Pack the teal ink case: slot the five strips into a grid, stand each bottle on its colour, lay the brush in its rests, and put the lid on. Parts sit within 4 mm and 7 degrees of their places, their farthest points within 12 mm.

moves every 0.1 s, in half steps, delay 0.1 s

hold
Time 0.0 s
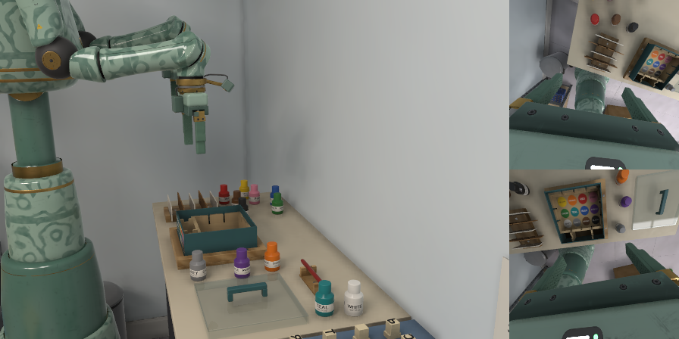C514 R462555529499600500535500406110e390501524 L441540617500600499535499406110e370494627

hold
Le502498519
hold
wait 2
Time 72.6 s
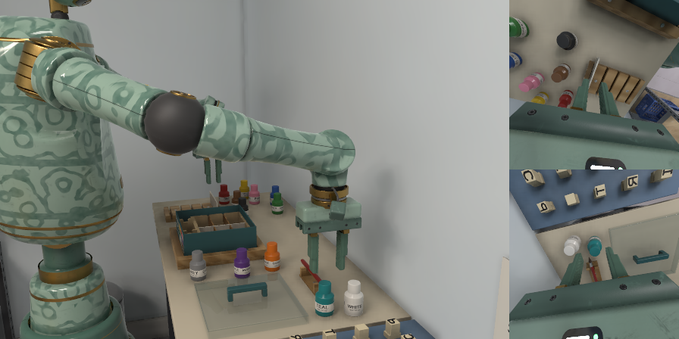C514 R531600459499600499403499475042e469524427 L465598609500600498404499471020e406539653

L496530521
L499520506
hold
hold
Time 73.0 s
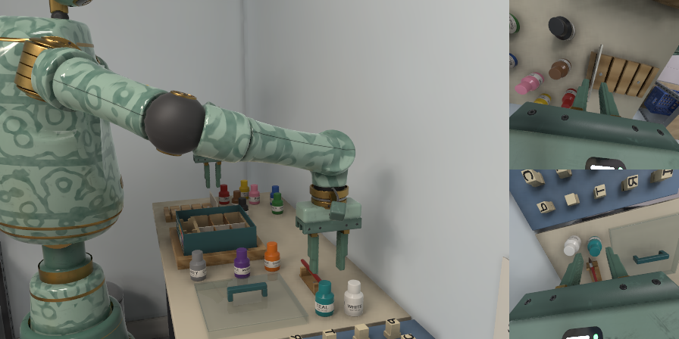C514 R531600459499600499403499475042e469524427 L464602612499600498403499475020e404540653

hold
hold
L500510500502500499500
L500522500
L499538498502500499500
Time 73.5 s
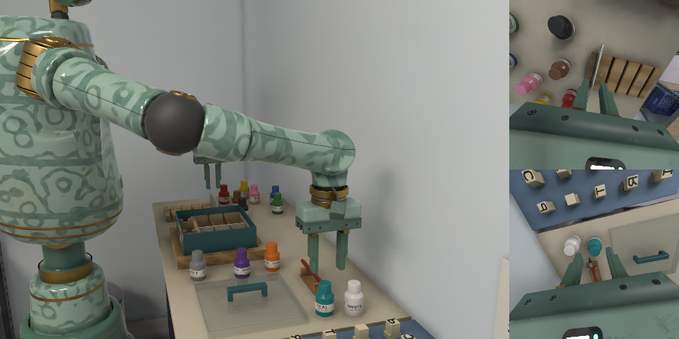C514 R531600459499600499403499475042e469524427 L464605612500600499403499475020e404541652

L497550500
L498544501
L497530500
L499514498
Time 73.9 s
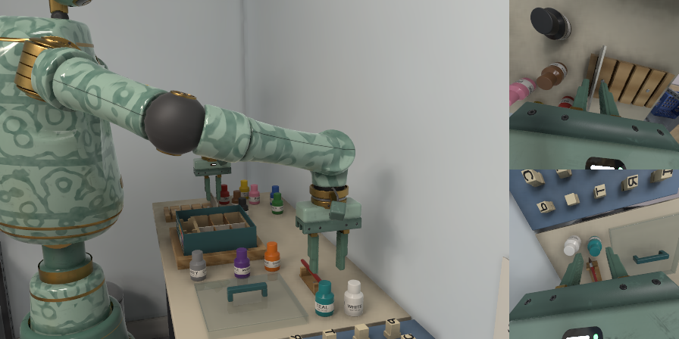C514 R531600459499600499403499475042e469524427 L464614612500600499403500475020e403546650

hold
hold
L498500501500498500480
hold
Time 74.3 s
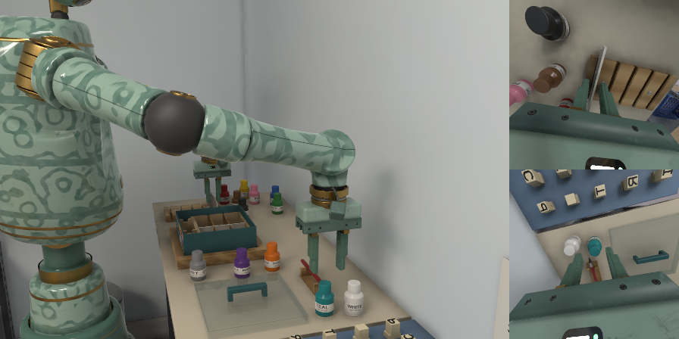C514 R531600459499600499403499475042e469524427 L464614612500600499403500474002e403546650

hold
hold
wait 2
L500484500
L500464500
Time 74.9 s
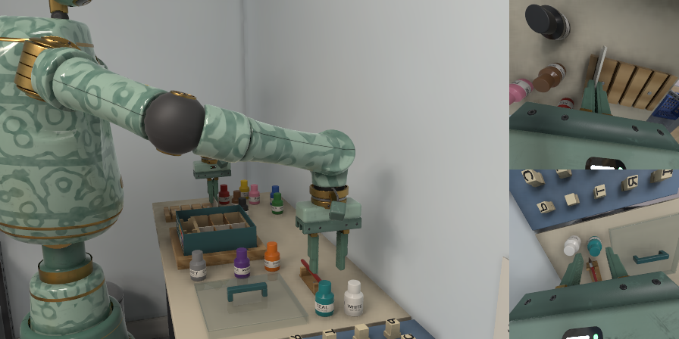C514 R531600459499600499403499475042e469524427 L464613612500600499403500474002e403545650

L500434497
L501410492500498500500
L505412466501488502500
L508428441501474502500
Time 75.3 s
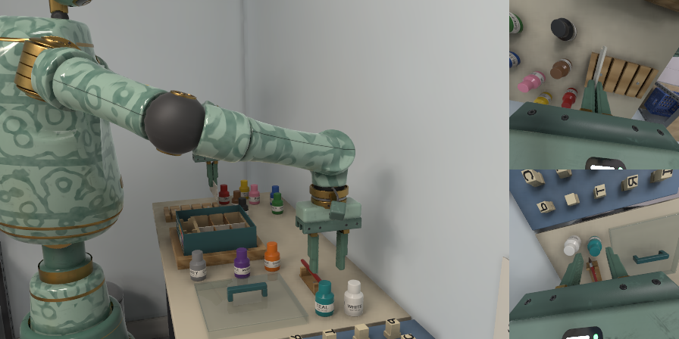C514 R531600459499600499403499475042e469524427 L464597609500600500404500471002e406538653

L511456429500458500500
L510482427499444498500
L510496430497436500500
L511498429497434500500
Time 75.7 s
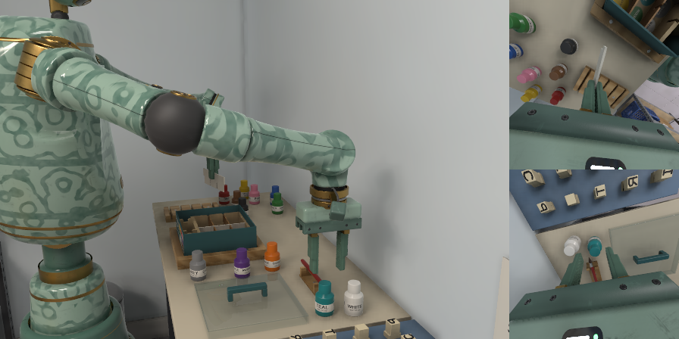C514 R531600459499600499403499475042e469524427 L467591594500600500423500437002e417537647

L510498427500436500500
L510498427500436500500
L510500430499436498500
L510500430499434498500e543504455
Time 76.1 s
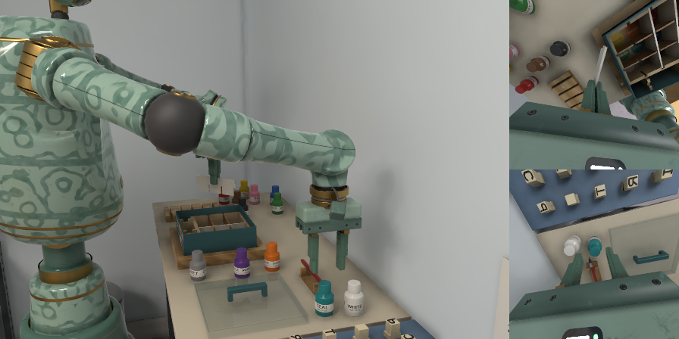C514 R531600459499600499403499475042e469524427 L469591578500600500461500408002e428536638

L508498428499436498500
L510498430497436500500
L510500430497436500500
L509504436500442500500
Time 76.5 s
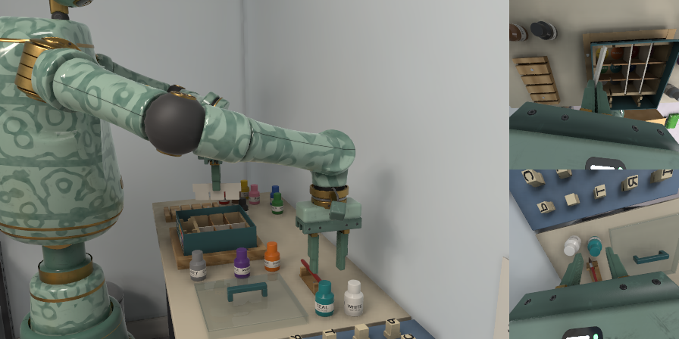C514 R531600459499600499403499475042e469525427 L471591563500600500509500400002e438535627

L506520452500464500500
L503538470
L500540487499498498500
L499530498
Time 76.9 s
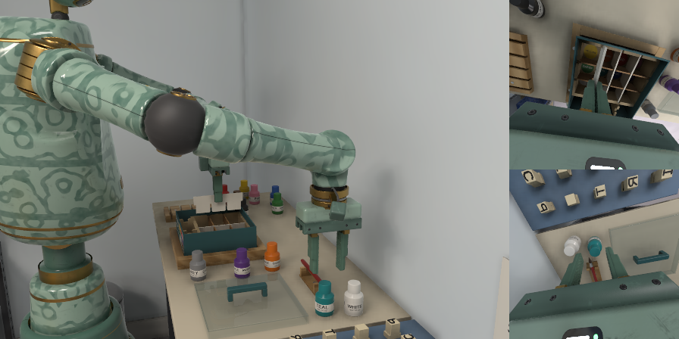C514 R531600459499600499403499475042e469525427 L472598555500600500525500403002e440539620

L498516501
hold
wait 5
L498502501
L497506500
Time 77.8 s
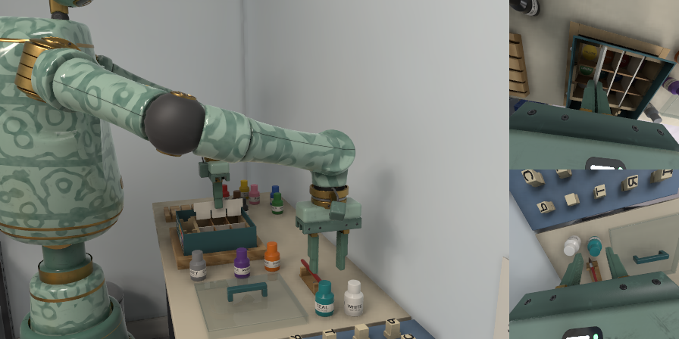C514 R531600459499600499403499475042e469525427 L472600555500600500525500403002e439540620

L497508500498502501500
L499508498
L500508500500500500500
L498510501
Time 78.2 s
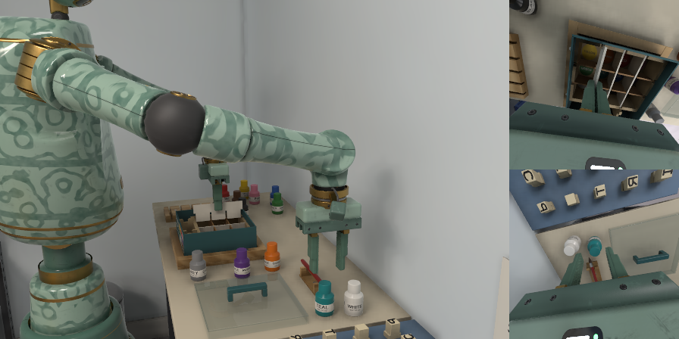C514 R531600459499600499403499475042e469525427 L472602555499600499525499403002e439541620

L498510501e493512498
L500510500
L500510500
L498510501
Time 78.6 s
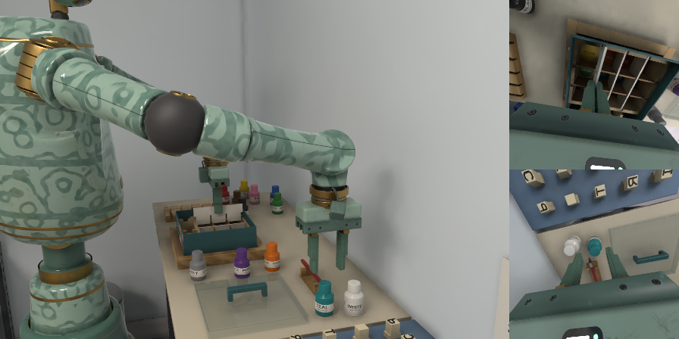C514 R531600459499600499403499475042e469524427 L472604555500600499525500403002e438543619

L498512501
L497512500
L497508500
hold
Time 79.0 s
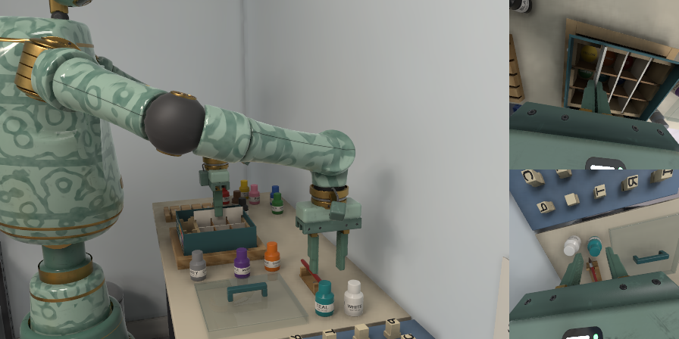C514 R531600459499600499403499475042e469524427 L472606555500600500525500403002e437544619

hold
L498502501
hold
L500504500
L500506500
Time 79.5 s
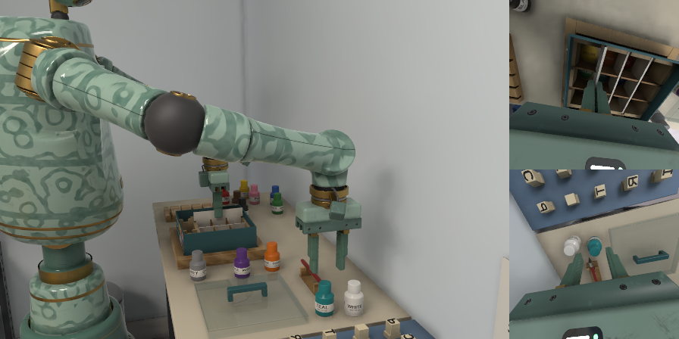C514 R531600459499600499403499475042e469524427 L472606555500600499525499403002e437545619

L498508501
L497512500
L498512501
L500512500
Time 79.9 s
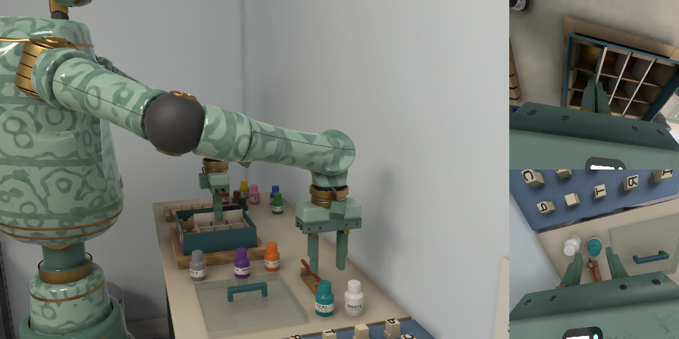C514 R531600459499600499403499475042e469524427 L472608555500600499525500403002e437546619

L498514501
L498512501
L497512500
L497514500
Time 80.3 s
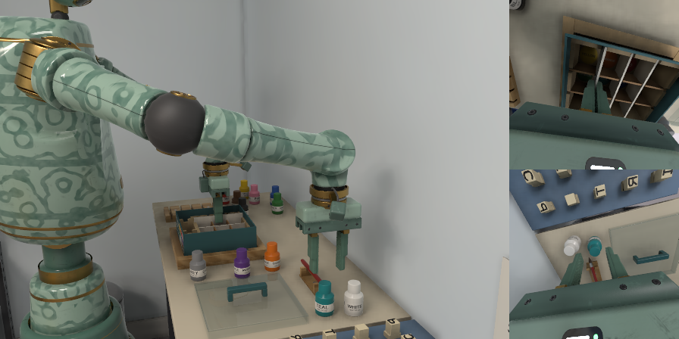C514 R531600459499600499403499475042e469524427 L472610555500600499525499403002e436547618

L498512501
L498512501
L500512500
L498510501
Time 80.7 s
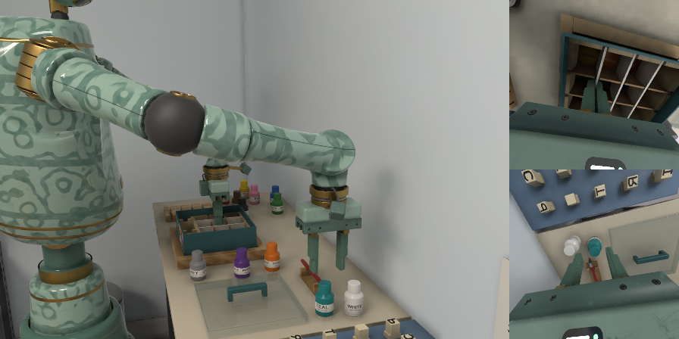C514 R531600459499600499403499475042e469524427 L472613555500600499525499403002e436548617

L498506501
hold
hold
L498504501500500500510
L498502501
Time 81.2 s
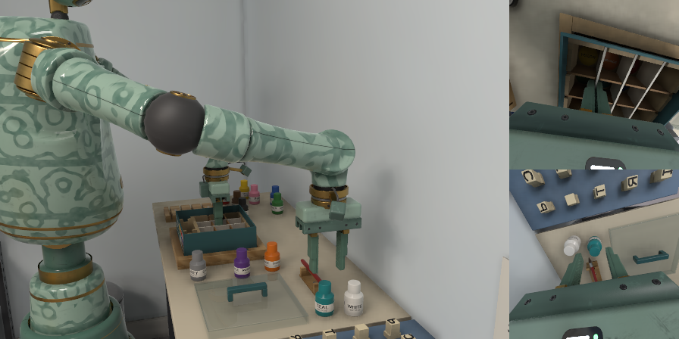C514 R531600459499600499403499475042e469525427 L472613555500600499525499403003e435548617

L500500500
hold
hold
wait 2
L500484500
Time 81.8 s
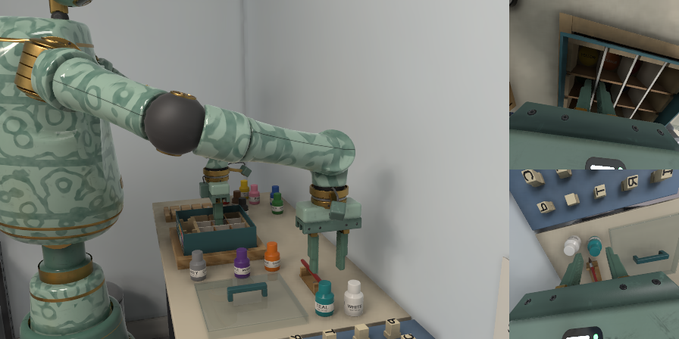C514 R531600459499600499403499475042e469524427 L472614555500600499525499403012e435548617

L500464500
L500434503
L502414509500504500500
L508432527500522500500
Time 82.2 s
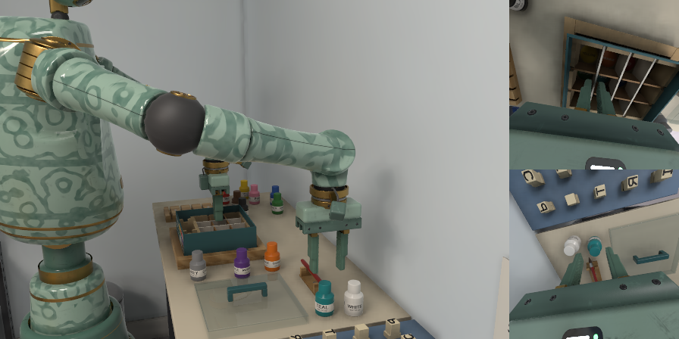C514 R531600459499600499403499475042e469524427 L472601556500600499523499403012e438541621

L516464548501542502530
L519486558501554502500e481498532
L518496557500558500500
L517500555500560500500
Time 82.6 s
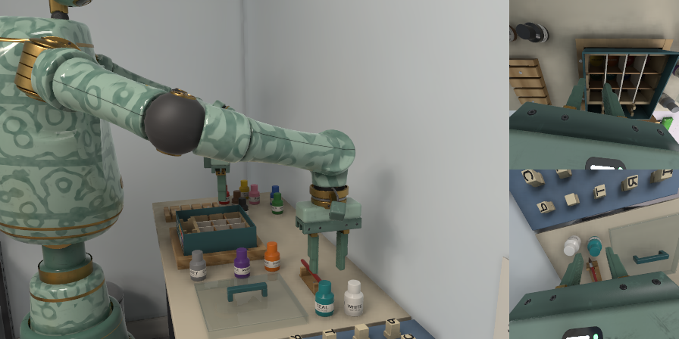C514 R531600459499600499403499475042e469524427 L476596567500600499487499401042e435539628

L517500555500562500500
L517500555500562500500
L517500555502562499500
L517500555502562499500
